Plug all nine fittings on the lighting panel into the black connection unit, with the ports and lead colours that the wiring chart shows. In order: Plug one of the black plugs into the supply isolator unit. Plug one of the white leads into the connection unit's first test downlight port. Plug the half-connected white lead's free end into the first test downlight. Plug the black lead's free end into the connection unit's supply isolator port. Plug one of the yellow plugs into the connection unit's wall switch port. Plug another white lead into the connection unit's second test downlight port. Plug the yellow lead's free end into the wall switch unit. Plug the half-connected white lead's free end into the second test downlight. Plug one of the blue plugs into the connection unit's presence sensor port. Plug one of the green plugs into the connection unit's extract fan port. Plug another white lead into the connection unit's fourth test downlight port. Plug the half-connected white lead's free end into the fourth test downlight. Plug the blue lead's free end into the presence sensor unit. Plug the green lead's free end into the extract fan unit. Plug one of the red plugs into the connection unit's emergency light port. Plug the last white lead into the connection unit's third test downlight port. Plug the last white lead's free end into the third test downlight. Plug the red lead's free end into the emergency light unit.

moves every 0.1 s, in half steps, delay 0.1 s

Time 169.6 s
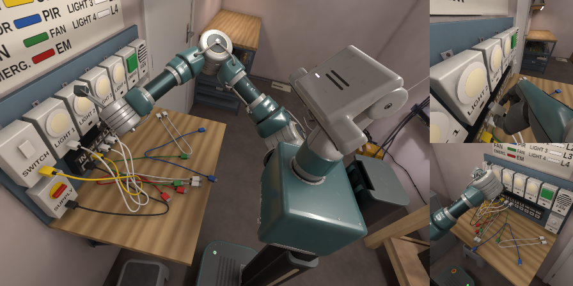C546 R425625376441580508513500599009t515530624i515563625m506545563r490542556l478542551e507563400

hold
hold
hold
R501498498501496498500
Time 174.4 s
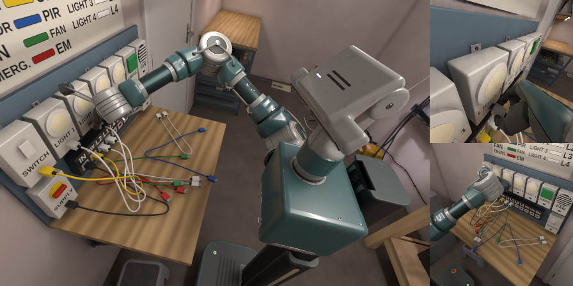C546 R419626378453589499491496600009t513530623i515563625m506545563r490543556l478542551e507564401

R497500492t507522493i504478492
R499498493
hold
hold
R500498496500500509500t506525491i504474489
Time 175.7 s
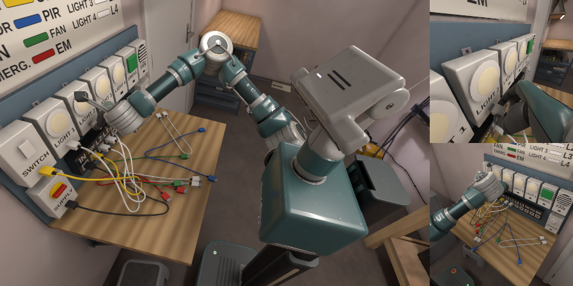C546 R419626377437578504494491599008t514531623i515563625m506545563r490543556l478542551e507564401

R477498483
R476498479t504531486i508464482
R479498478t501529487
R477500477t500530486
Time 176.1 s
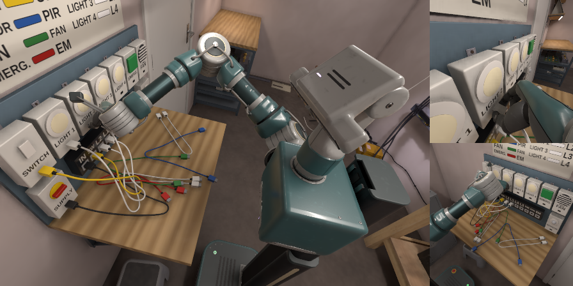C546 R416626377437577505496490599006t520534623i515564625m506545563r490543556l478542551e505565399

R475500476
R475502476
hold
R481500488
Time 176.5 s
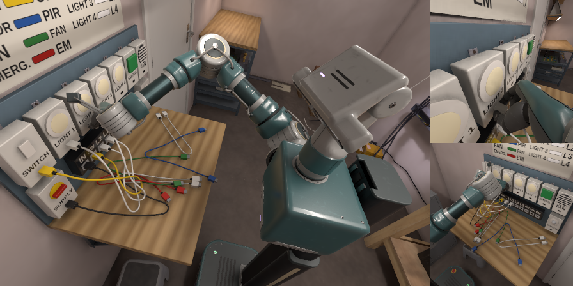C546 R416626376437577506497490599005t519537622i514568626m506545563r490543556l478542551e504565397

R489500495
R497498503
R501498507
R500498504
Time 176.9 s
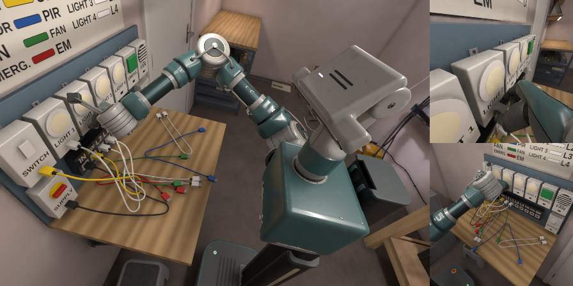C546 R416626376437577505496490599005t519537623i514568626m506545563r490543556l478542551e506565399

hold
Rt500530485i508462482
hold
Rt500530486i507465484
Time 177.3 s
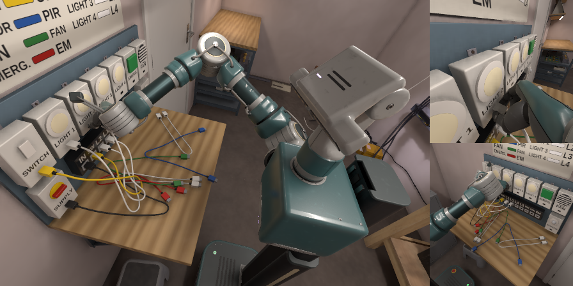C546 R416626377437577504495490599006t520535623i515566626m506545563r490543556l478542551e506565400

R499498497t499515495i503482495
R500498496500500500500t500501500i500501500
R508494492501500498500t500499500
R521486492i500502500
R544476489500506500500t500498500i500501500
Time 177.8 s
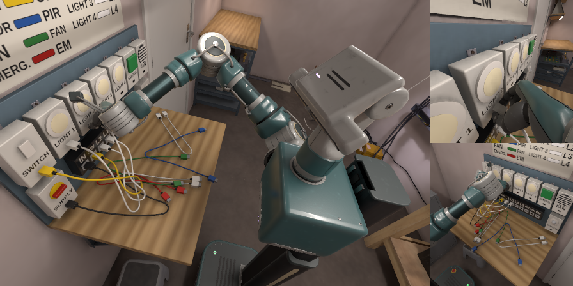C546 R417626377437578505495490599009t520533624i514568626m506545563r490543556l478542551e507564400

R565468487499516502500t500498500i500501500
R574480486500536500500t499496500m500500501r500499501l500500501e501478478
R572502490498558499500t497496500i500499499m500498504r500498504l500500503e476492455
R568516490498576499500t496496501i500498500m500497505l500499503e460506441
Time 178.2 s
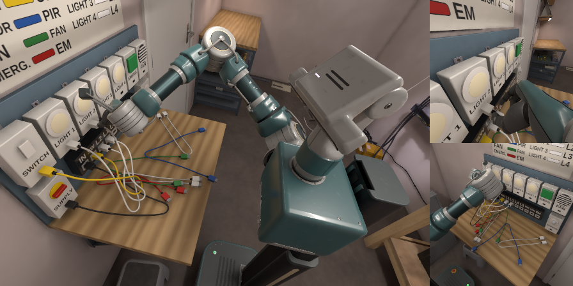C546 R430621375439577515512490599013t520530624i515569626m506545564r490542556l478542551e508560397

R569522491498586499500m500500505r500499507l501498505e459500428
R575522493498592499500i500499500m500500504r500499505l500499503e469490421
R577520494497592501500t499499500r500500504l500500503e472502440
R576522496497592501500m500500502r500500502l500500502e475516463
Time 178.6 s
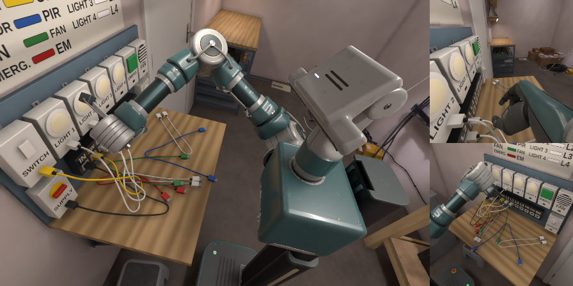C546 R445625375457578546566492575014t516527625i515568626m506543569r490540563l478540556e501559384

R572526499497590501500m500500502r500500502e480516472
R570530500499588502500m500500502l500500501e485512478
R567532496499584502500m500500502l500500501e490516498
R566534498499582502500m500500502r500500501e492528523
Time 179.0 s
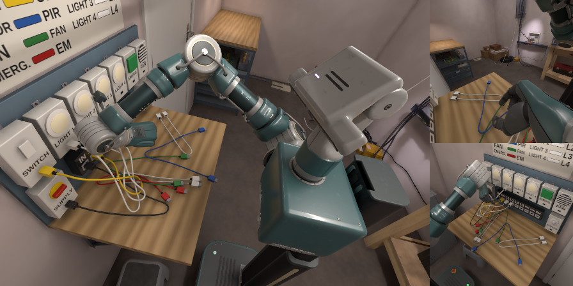C546 R461631376490578562597494523015t516526624i515568625m506543571r490540565l478540558e499561380

R565538500499580502500m500500502e498536545
R564540504499578502500l501499501e505532554
R562542503501576503500m500501502
R560544502502574501500e519534572
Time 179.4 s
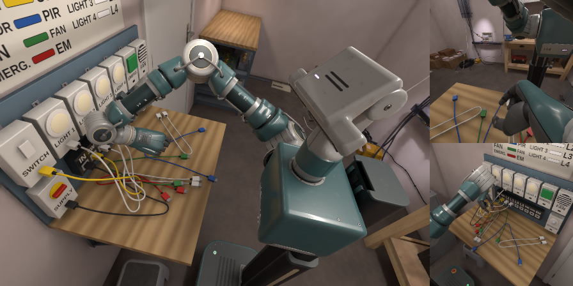C546 R475638376523578559595496468015t516526624i515568625m506542573r490540566l479539559e500567391

R558546501500572500500e529552593
R557546503499570502500e542568610
R557548505501568503500e555570609
R555548504501566503500e565566600
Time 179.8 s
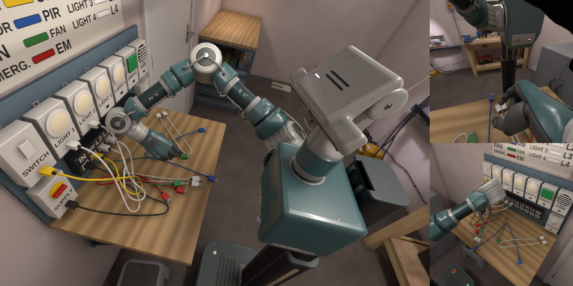C546 R487648376548577541568497426015t516526624i515568625m506543574r490540566l479539560e508578411

R553548503502564501500e577570594
R553548503502562501500e588568588
R554550506502562501500e597564579
R556548507502562501500e600546565
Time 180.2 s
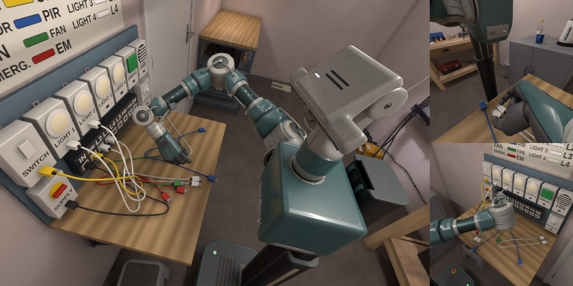C546 R497657377560577521534499406015t516526624i515568625m506543574r490540566l479539560e521588425

R557550505502562501500e612546559
R555548504502562501500e619548552
R556548507502560501500e622538540
R548542505502552501500
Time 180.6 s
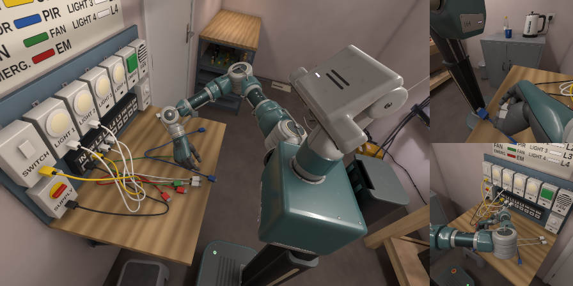C546 R509667377563577494490501400015t516526624i515568625m506543574r490540566l479539560e543598438

R537530501502538501500
R520516498502522501500
R509508500
R503502499500502500500
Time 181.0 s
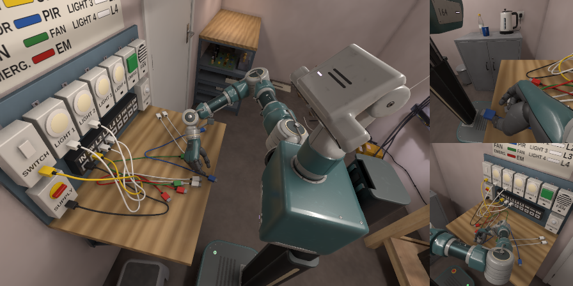C546 R516674377559577477462502408015t516526624i515568625m506543574r490540566l479539560e561602441

hold
hold
R506504496499500502500
R511510494
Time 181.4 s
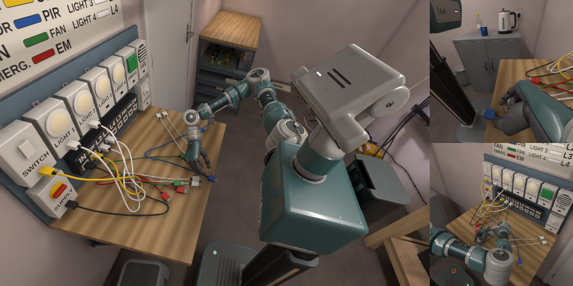C546 R516675377559577477461502408015t516526624i515568625m506543574r490540566l479539560e561602441

R519522491497498501500
R524534489495498502500
R522536490
R514530493
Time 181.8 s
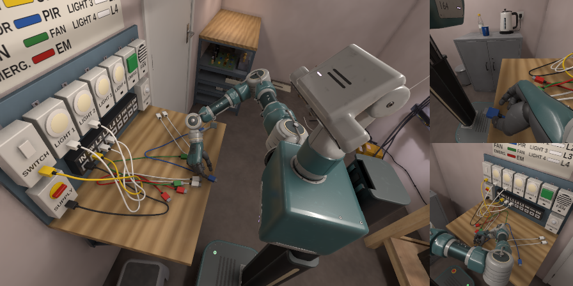C546 R520680376559577475462499407015t516526624i515568625m506543574r490540566l479539560e562604441

R507518494500498500500e498512499
hold
hold
hold
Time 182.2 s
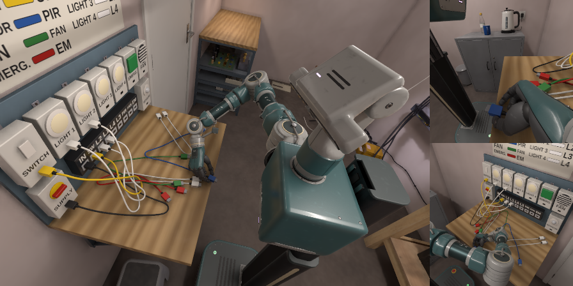C546 R521683375559577476463499407015t516526624i515568625m506543574r490540566l479539560e561605441

hold
Rt499504500i500496500
Rt499505500i500495500
Ri501494500
Rt500502500i501494500
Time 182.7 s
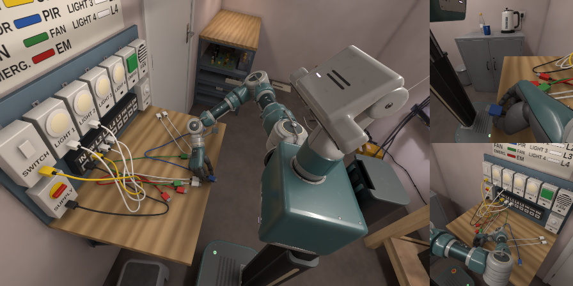C546 R521683375559577476463499407011t515529624i515565626m506543574r490540566l479539560e561605441

Rt501509497i502490497m500500499r500500499l500500499
Rt503524492i504477491m500500497r500500497l500500498
Rt504536483i506467482l500500497
Rt505536483i506467482m500500497r500500497l501500497
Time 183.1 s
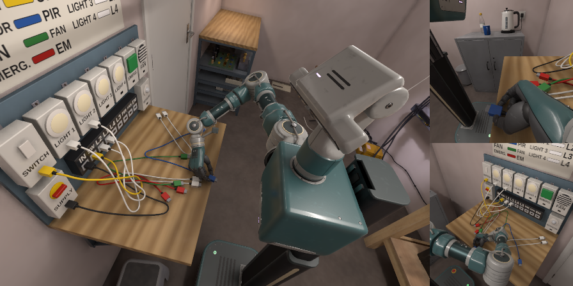C546 R521683375559577476463499407008t515530624i517562625m506544573r490540565l479539558e561605441

R503494499t505537483i506466482m500500497r500500497
R501482498m500500497r500500497l501501498
R498462499500498500500m500500497r500500497l500500498
R490436502500488500500m500500497r500500497l500500498
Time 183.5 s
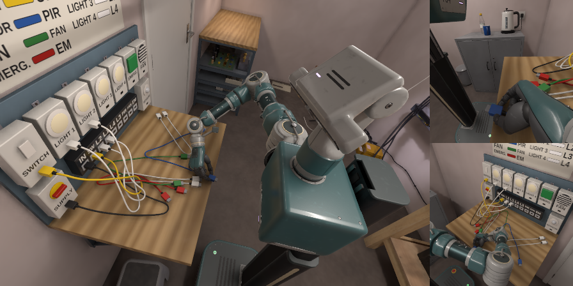C546 R521681375559577476463499407007t515531624i515562625m506544569r490540561l479540555e563605442

R479418508500474500500i507466483m500500497l500500498
R464416517500456500500m500500497r500501497l500501498
R453420523501444498500
R448422525501436498500m500500497l500501499e395468476
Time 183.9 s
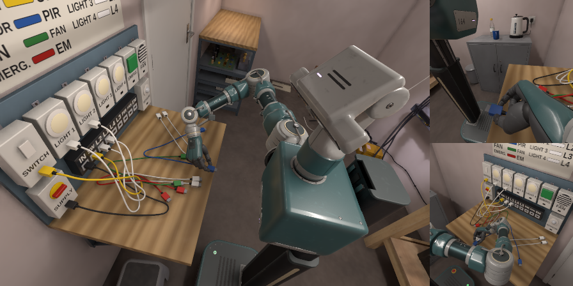C546 R516665379562577489484499401007t515531624i515562625m507544566r491541558l479540553e553601440

R448422525501434498500m500501498r499501499l500501499e394460467
R449428526501432498500
R450436529501432498500
R446446529501432498500t506536483r500501499l500501499
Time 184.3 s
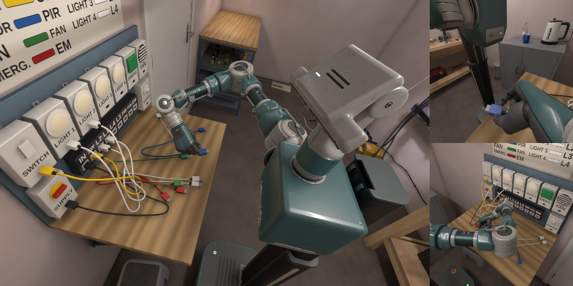C546 R505650386561577518530498405008t515531624i515562625m507545563r490542557l478541552e533594433

R443458530502432501500e418460447
R443470530502432501500e421422431
R443478532503432499500e427398416
R441482535503432499500e436408411
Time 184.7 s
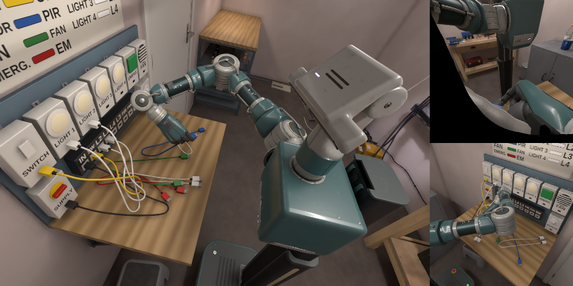C546 R493642394546577544570498429008t515531624i515562625m507545563r490542556l478542551e517580420

R440484537503432499500e451432422
R442486538502432501500e465454439
R442486538500432500500e477472457
R444490539500430500500e488482473
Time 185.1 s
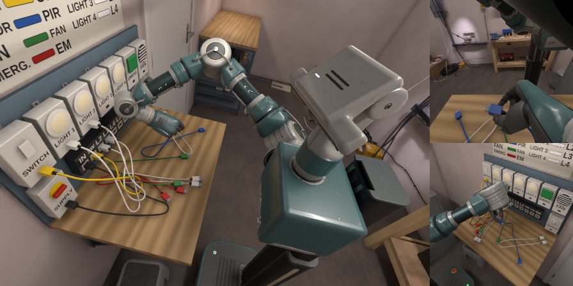C546 R479639402521577561595498468008t515531624i515562625m507545563r490542556l478542551e509569407

R445494537502430501500
R448502534502430501500
R450512530499430502500
R453524528499428502500
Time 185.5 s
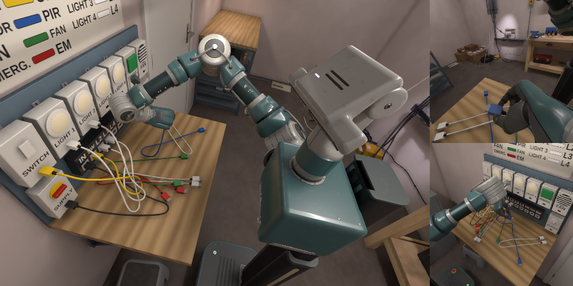C546 R467638410491577564599498516008t515531624i515562625m507545563r490542556l478542551e510566406

R457532525499426502500
R459538524498426499500e523516536
R462540523498428499500e534540558
R462542523498428499500e542560573
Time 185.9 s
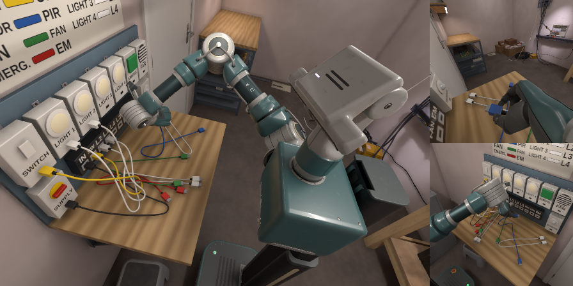C546 R456645416462578550579499562008t515531624i515562625m507545563r490542556l478542551e515569413

R461542524498430499500e553568578
R460538522498432499500e560574574
R458534521497436501500e560572563
R452528521499448502500e544554543
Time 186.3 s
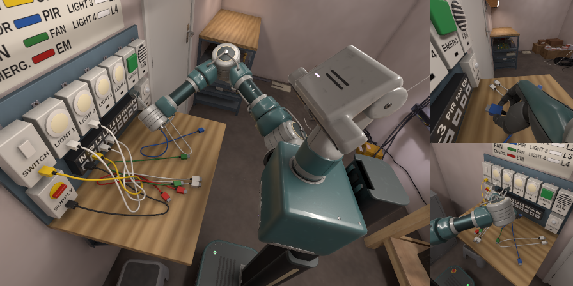C546 R448652420446579529546500589008t515531624i515562625m507545563r490542556l478542551e523580424

R448520519502462501500
R452512510502478501500
R463504504
R482502501
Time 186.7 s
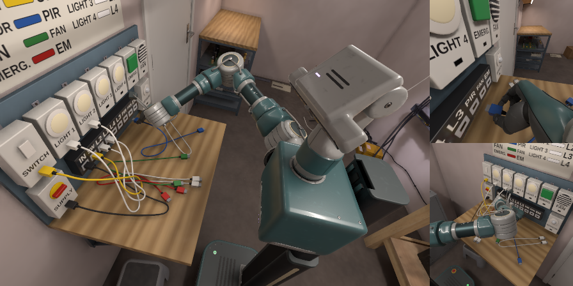C546 R437657423440579512520500598008t515531624i515562625m507545563r490542556l478542551e526587428

hold
hold
hold
R502498496
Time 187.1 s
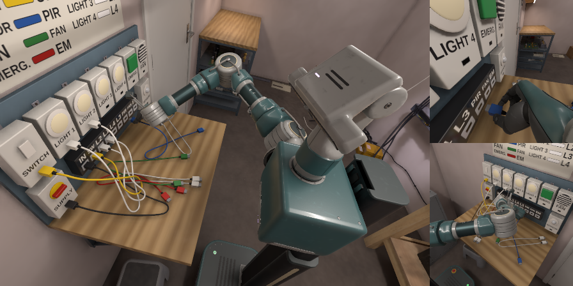C546 R435657424439579512520500598008t516531624i515562625m507545563r490542556l478542551e526587428

hold
hold
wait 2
R496498498t504534485i506467484m500500499r500501500
R491498500t504531487i506470486
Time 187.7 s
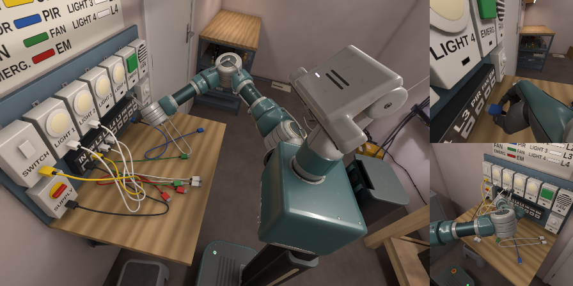C546 R435657424439579512520500598008t515531624i516562625m507545563r490543556l478542551e526587428

R487500499t503529488i505472487
R489500500t503528489i504473488
Rt503527489i504474489
Rt503526490i503475489
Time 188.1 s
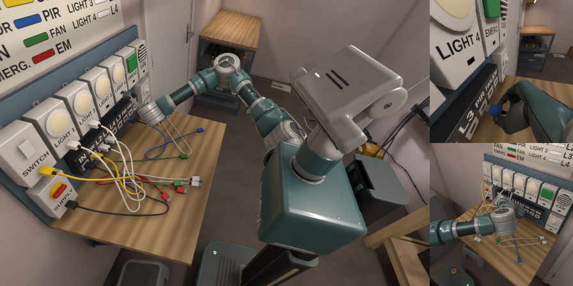C546 R432657424439579512520500598007t514531624i520562626m507545562r490543556l478542551e524588427

Rt505525491
Rt508523491i496475489
R501498498t511523492
Rt512520493i494478490
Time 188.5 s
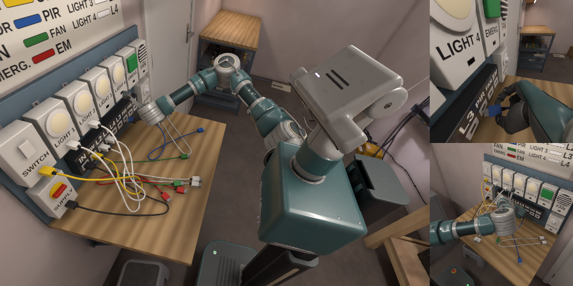C546 R433657424439579512520500598006t512532623i522562626m507545562r490543556l478542551e524588427

Rt511518494i497480492
Rt508517495i499483494
Rt502516495i502486496
Rt498515496i502487496
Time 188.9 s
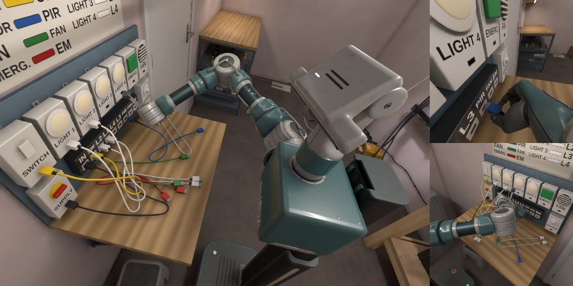C546 R432657424439579512520500598008t522531624i515563625m507545562r490543556l478542551e524588427

Rt497514496
Rt497513496
hold
Ri502487496
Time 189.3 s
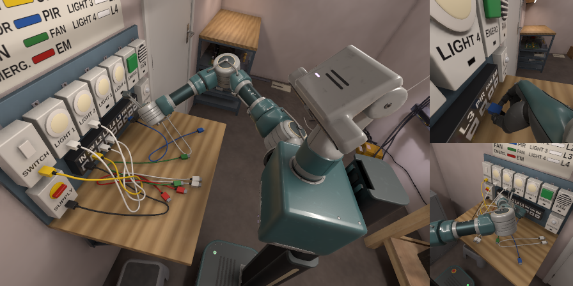C546 R432657424439579512520500598008t519531624i515563626m507545562r490543556l478542551e524588427

hold
hold
hold
hold
hold
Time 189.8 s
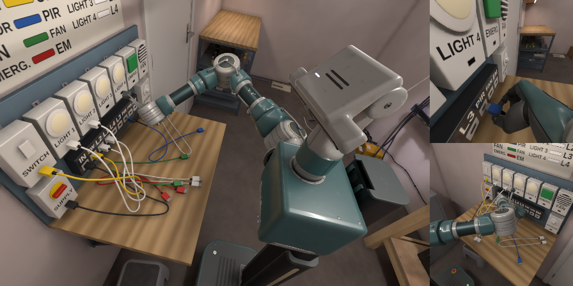C546 R432657424439579512520500598008t518531624i515563626m507545562r490543556l478542551e524588427

Rt499512496
hold
hold
R502498496501500498500t500513496i502486495
R502498496502498496500
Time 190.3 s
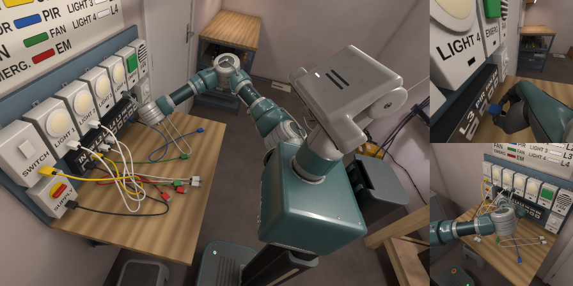C546 R433657424439579512520500598009t516531624i515563626m507545562r490543556l478542551e524588427

R502498496503496497500t501514496
R503498497506496496500i502486496
R503498497506494496500
R502498496506494496500e501510503
